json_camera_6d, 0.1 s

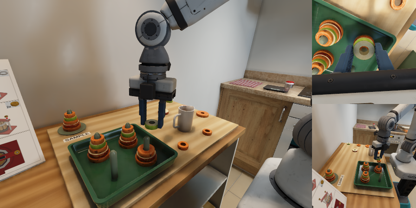R -11 48 406, -3 94 35, 95 14 -29, 39. Base. Camera 306, 4 -94 -34
{"arm": {"position": [-0.011, 0.048, 0.406], "rotation": [0.320, -0.320, 0.892, 0.947, 0.138, -0.291], "gripper": 0.039}, "base": [0.000, 0.000, 0.000]}

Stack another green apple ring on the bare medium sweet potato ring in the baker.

{"arm": {"position": [-0.023, 0.057, 0.379], "rotation": [0.320, -0.314, 0.894, 0.947, 0.137, -0.291], "gripper": 0.036}, "base": [0.000, 0.000, 0.000]}
